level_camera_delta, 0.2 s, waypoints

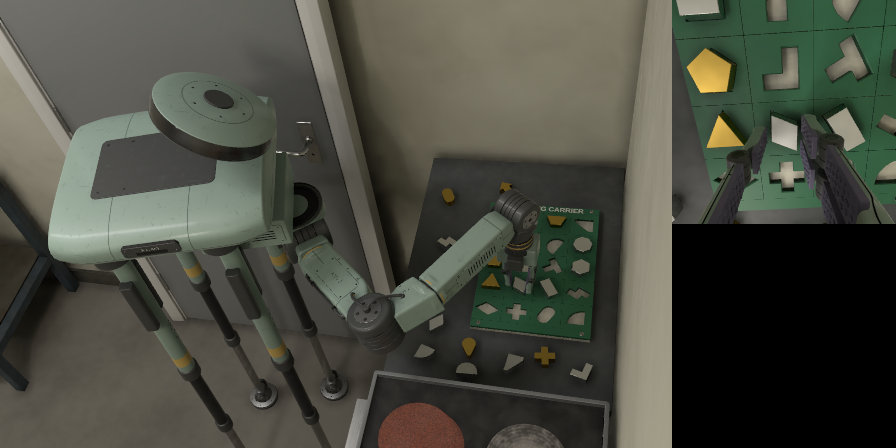R 122 1533 1039, 0 100 0, 95 0 -31, 34. Base. Camera 1578, -15 76 63, 98 19 0

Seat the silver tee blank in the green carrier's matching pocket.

R488482500500498500512 B500500500
